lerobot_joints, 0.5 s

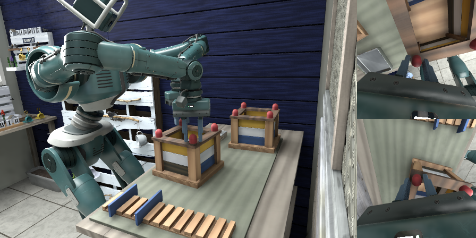R joints 103 22 -109 90 -78 76 -45, 483 -75 174, 1 0 -100, -94 -34 -1, 34. L joints 104 31 -107 120 96 -77 48, 360 85 173, 0 1 -100, -61 -80 -1, 34. Torso joints 293. Base. Camera 820 -773 451, -47 84 -27, 88 47 -6
{"right_j1.pos": 103.3, "right_j2.pos": 22.4, "right_j3.pos": -109.2, "right_j4.pos": 90.4, "right_j5.pos": -77.8, "right_j6.pos": 76.1, "right_j7.pos": -45.4, "right_grip.pos": 31, "left_j1.pos": 104.3, "left_j2.pos": 31.2, "left_j3.pos": -106.6, "left_j4.pos": 119.5, "left_j5.pos": 96.1, "left_j6.pos": -76.7, "left_j7.pos": 48.5, "left_grip.pos": 31, "t1.pos": 292.6, "forward.pos": 0.0, "left.pos": 0.0, "turn_left.pos": 0.0}

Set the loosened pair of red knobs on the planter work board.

{"right_j1.pos": 106.6, "right_j2.pos": 21.1, "right_j3.pos": -113.8, "right_j4.pos": 90.2, "right_j5.pos": -74.1, "right_j6.pos": 72.9, "right_j7.pos": 17.4, "right_grip.pos": 31, "left_j1.pos": 102.6, "left_j2.pos": 31.8, "left_j3.pos": -104.7, "left_j4.pos": 119.7, "left_j5.pos": 95.1, "left_j6.pos": -78.1, "left_j7.pos": -15.3, "left_grip.pos": 31, "t1.pos": 292.9, "forward.pos": -0.2, "left.pos": -0.2, "turn_left.pos": 0.0}
